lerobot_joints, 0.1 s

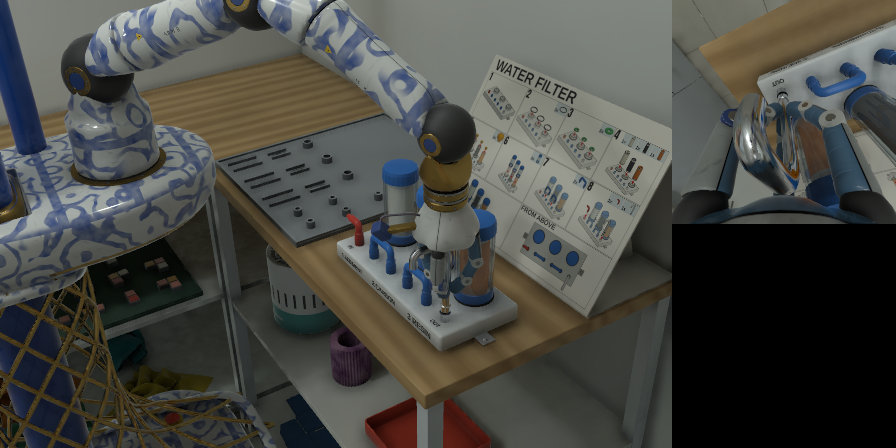R joints 50 60 -14 64 20 61 -109, 398 -488 93, 5 7 -100, 75 66 8, 7, tips 0 -10 145, 10 6 146, -11 6 147. Torso joints 584. Base. Camera -135 -1278 782, 36 77 -52, 89 -45 -6
{"j1.pos": 49.9, "j2.pos": 59.7, "j3.pos": -14.3, "j4.pos": 63.6, "j5.pos": 19.5, "j6.pos": 60.6, "j7.pos": -109.0, "grip.pos": 5, "thumb_x.pos": 0.0, "thumb_y.pos": -9.8, "thumb_z.pos": 145.4, "index_x.pos": 10.0, "index_y.pos": 5.8, "index_z.pos": 146.5, "middle_x.pos": -11.2, "middle_y.pos": 5.9, "middle_z.pos": 146.6, "t1.pos": 583.8, "forward.pos": 0.0, "left.pos": 0.0, "turn_left.pos": 0.0}

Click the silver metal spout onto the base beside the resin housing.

{"j1.pos": 50.0, "j2.pos": 60.2, "j3.pos": -14.2, "j4.pos": 63.5, "j5.pos": 19.6, "j6.pos": 60.1, "j7.pos": -109.1, "grip.pos": 0, "thumb_x.pos": 0.0, "thumb_y.pos": -3.5, "thumb_z.pos": 142.2, "index_x.pos": -3.0, "index_y.pos": 1.6, "index_z.pos": 139.4, "middle_x.pos": 2.9, "middle_y.pos": 0.7, "middle_z.pos": 139.5, "t1.pos": 583.9, "forward.pos": 0.0, "left.pos": 0.0, "turn_left.pos": 0.0}
